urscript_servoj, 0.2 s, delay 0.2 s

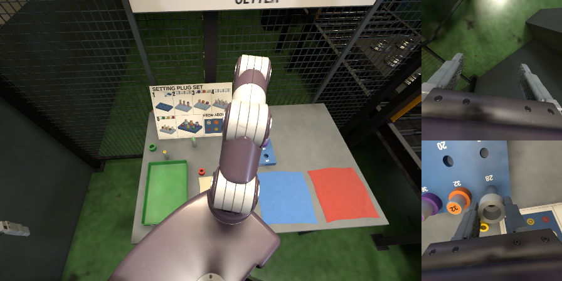R joints 54 44 33 85 1 18 -16, 292 -507 117, 1 0 -100, 63 77 0, 42. L joints 26 37 8 96 0 38 -26, 446 377 263, 0 0 -100, 0 100 0, 94. Torso joints 894. Base. Head -43 57. Camera -6 -49 906, 39 -37 -84, -68 -73 0
servoj([0.9450, 0.7609, 0.5683, 1.4876, 0.0150, 0.3162, -0.2729]) # right
rq_move(140) # right
servoj([0.4571, 0.6541, 0.1475, 1.6776, 0.0011, 0.6631, -0.4580]) # left
rq_move(0) # left
set_torso([0.894])
set_base([0.000, 0.000, 0.0000])
set_head([-0.7509, 0.9985])

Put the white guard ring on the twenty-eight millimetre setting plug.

servoj([0.9455, 0.7933, 0.5716, 1.4654, 0.0158, 0.3025, -0.2742]) # right
rq_move(167) # right
set_base([0.000, 0.000, 0.0004])
set_head([-0.7494, 0.9988])
